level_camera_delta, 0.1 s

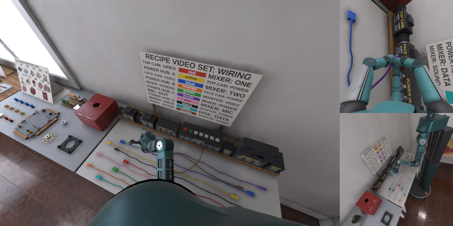R -155 673 409, -36 45 82, 71 -44 55, 1, tips 0 -13 152, 1 0 146, -11 7 152. Base. Head -18 50. Camera 794, 0 76 65, 100 0 0

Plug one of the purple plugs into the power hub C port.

R525499498500519500499t499515492i495497497m518486486 B500500500
